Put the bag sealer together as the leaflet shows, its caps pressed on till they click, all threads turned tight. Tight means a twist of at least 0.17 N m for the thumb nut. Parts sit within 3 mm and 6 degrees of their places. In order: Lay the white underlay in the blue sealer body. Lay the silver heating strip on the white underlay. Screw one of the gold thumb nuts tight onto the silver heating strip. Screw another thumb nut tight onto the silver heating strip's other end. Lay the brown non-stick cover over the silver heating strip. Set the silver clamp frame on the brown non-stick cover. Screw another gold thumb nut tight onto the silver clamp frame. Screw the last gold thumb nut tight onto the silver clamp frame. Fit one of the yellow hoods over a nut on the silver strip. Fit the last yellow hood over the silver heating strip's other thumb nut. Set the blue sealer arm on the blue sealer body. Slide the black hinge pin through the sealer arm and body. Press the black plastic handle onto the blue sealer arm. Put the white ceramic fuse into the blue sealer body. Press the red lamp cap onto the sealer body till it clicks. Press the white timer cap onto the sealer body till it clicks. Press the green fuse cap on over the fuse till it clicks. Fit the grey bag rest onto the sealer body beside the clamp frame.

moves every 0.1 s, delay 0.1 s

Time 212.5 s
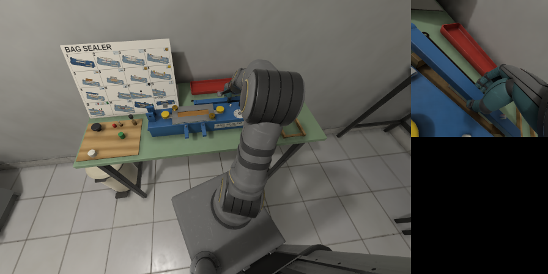C557 R525638393500600500487500599021t513521604i517555605m503555605e526550301 E475557

Rt501516496i499489497m500495498
Rt502520494i499486495m500493497
hold
Rt502520494i500485495m501492497
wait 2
R500489500
R499477500
R495458497498500500500
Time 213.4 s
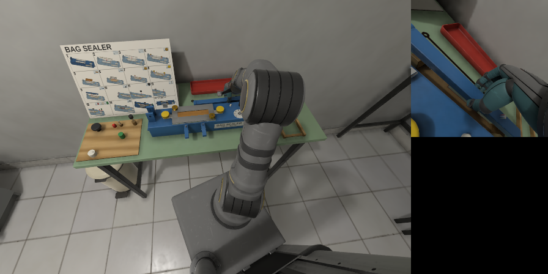C557 R525634393500600500487500599020t513521604i519554605m504555605e526549300 E475557

R488445493496500500500
R476442485495500499500
R465448478495500499500
R455463470494500499500
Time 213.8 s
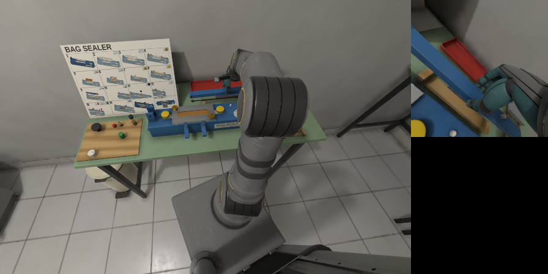C557 R516616387501600494487506599020t513521604i519554605m504555605e523546290 E475557

R448475466494500499500
R444485463493500499500
R443491462494500499500
R443497462494500499500
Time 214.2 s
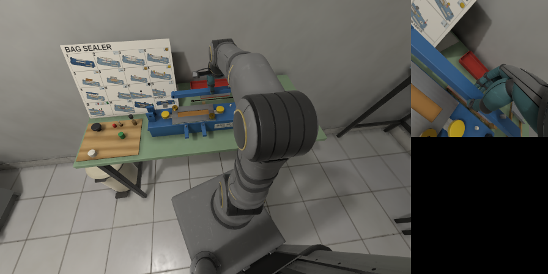C557 R500611375502599488488512598020t513521604i519554605m504555605e521545281 E475557

R446501464494500499500
R456503471495499499500
R468503480496500499500
R483502489
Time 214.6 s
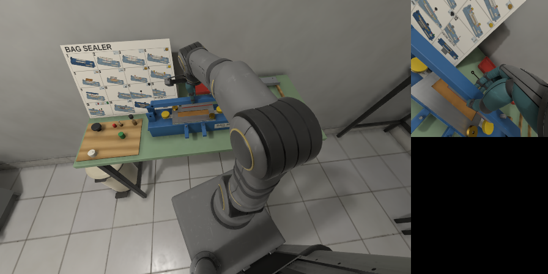C557 R483612364504598482488518598020t513521604i519554605m504555605e520545278 E475557

hold
R499499499499499501500
R500499500t503521493
R500499501
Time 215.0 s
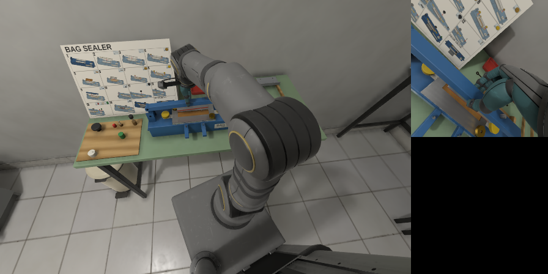C557 R482612363504598481487519597020t513521604i519554605m504555605e520545278 E475557

R500499501500500500500
hold
hold
R501501501500501501500
R501503501
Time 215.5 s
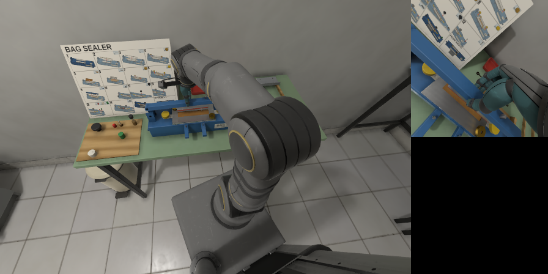C557 R482612363504598481487519597020t514521604i519554605m504555605e520545278 E475557

R501504501
R500504501
R500505501
R500505501
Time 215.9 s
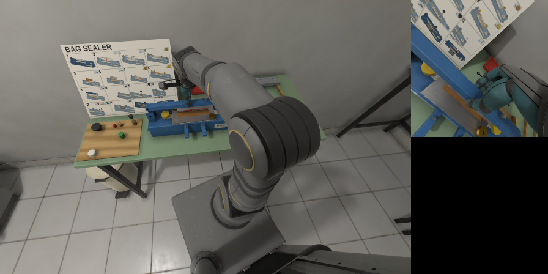C557 R482614363503598481488519597020t514521604i519554605m504555605e520545278 E475557

R500504503
R500502505
R500501506
R500501505502501501500
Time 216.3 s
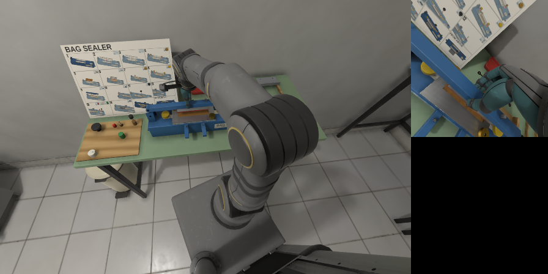C557 R482616364503598481488519597020t514521604i519554605m504555605e520545280 E475557

R500501502508501501500
R500502499514500502500
R501503496516500502500e499500474
R501504495514500502500
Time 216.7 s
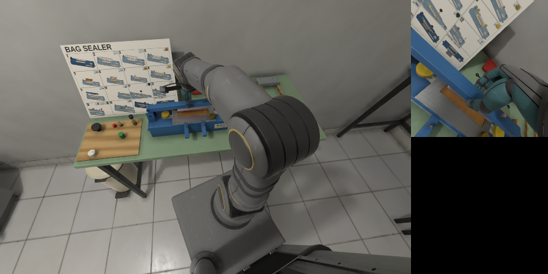C557 R482617365501600494488506599020t513521604i519554605m504555605e520545275 E475557

R501505495
R501506496504500500500
R501506497
R501507499
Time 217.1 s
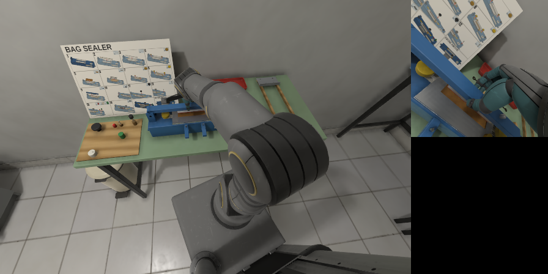C557 R482619363500600502488498599020t514521604i519554605m504555605e519545271 E475557

R500506500
R500506500
hold
hold
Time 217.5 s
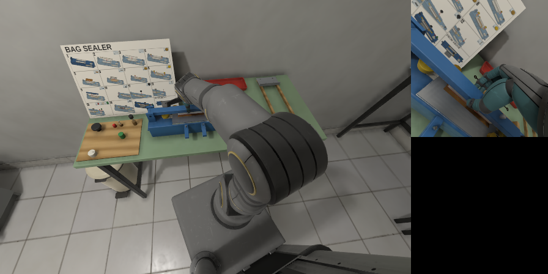C557 R482621363500600501488499599020t514521604i519554605m504555605e519545272 E475557

hold
R500500501t502516496i499490497m500495499
Rt501506499i499496499m500498499
Rt500499500i500501500m500501500
Rt500499500i500501500
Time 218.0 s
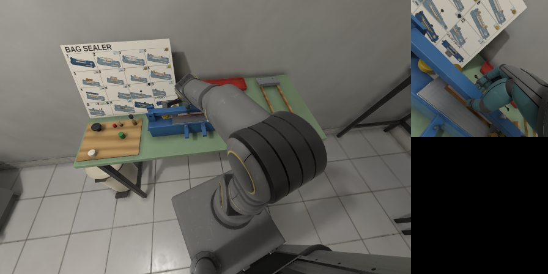C557 R482622363500600501488499599022t514520605i518555606m504556605e519545272 E475557

Rt500498500i500502500m500502500
Rt500498500i500502500m500502500
Rt500495500i500507500m500506500
Rt500493500i500509500m500508500
Rt499495500
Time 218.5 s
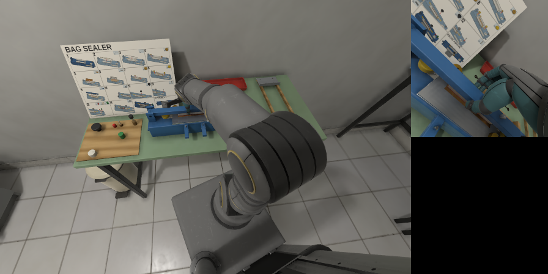C557 R482622363500600501488499599034t513515605i519562606m504562606e519545272 E475557

Rm499504500
Ri499501500
hold
R501499501
R501494501t500501500
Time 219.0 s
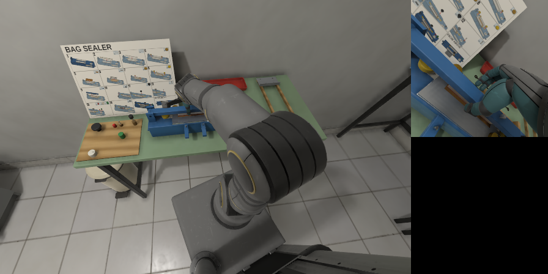C557 R482622363500600501488499599040t513512605i518566606m503565606e519545272 E475557

R501488501
R500481501
R500479500
R500483500
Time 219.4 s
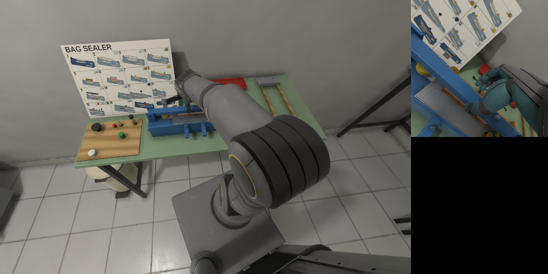C557 R482616363500600502488498599039t513513605i518566606m503565606e520545270 E475557

hold
hold
R500500501
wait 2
Rt500497500i500504500m500496498
